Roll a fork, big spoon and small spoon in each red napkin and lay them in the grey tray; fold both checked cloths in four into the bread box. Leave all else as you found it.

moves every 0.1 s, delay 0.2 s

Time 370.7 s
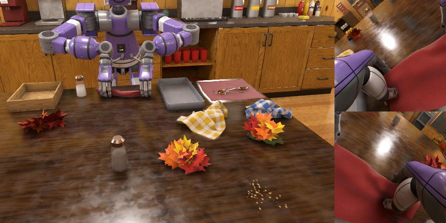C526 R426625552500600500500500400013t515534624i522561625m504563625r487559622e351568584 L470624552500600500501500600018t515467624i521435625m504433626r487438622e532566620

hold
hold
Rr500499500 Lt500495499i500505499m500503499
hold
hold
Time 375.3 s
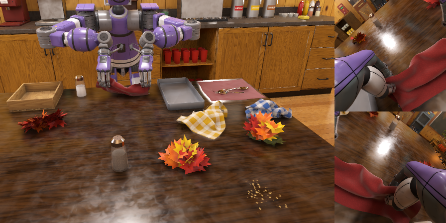C526 R426613552500600500500500400001t515542622i521557624m504560625r488557621e350562583 L470613552500600500501500600000t516457622i521443625m504442624r488439621e533559620

hold
Rt501505498m500498499
Rr500499500
hold
Ri500496499
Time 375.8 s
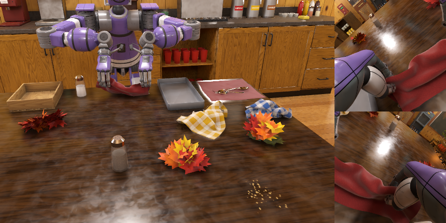C526 R426613552500600500500500400000t516542622i521557625m504558624r488555622e350562583 L470613552500600500501500600000t516457622i521443625m504442624r488439621e533559620

hold
hold
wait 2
L500499500
L500497500
L500495500
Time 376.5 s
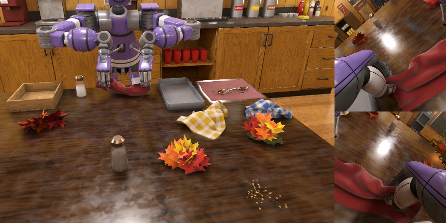C526 R426613552500600500500500400000t516543622i521557625m504558624r488555622e350562583 L470613552500600500501500600000t516457622i521443625m504442624r488439621e533559620

L500493500
R500500500 L500492500
L500492500
L500492500
L500492500
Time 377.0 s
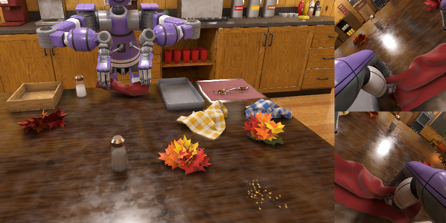C526 R426613552500600500500500400000t516543622i521557625m504558624r488555622e350562583 L470610552500600500501500600000t516457622i521443625m504442624r488439621e533558620

R500501500 L500492500
L500491500
L500491500
L500492500
L500495500
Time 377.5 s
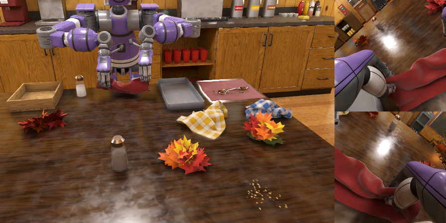C526 R426613552500600500500500400000t516543622i521557625m504558624r488555622e350562583 L470606552500600500501500600000t516457622i521443625m504442624r488439621e533556620

L500497500
hold
hold
hold
hold
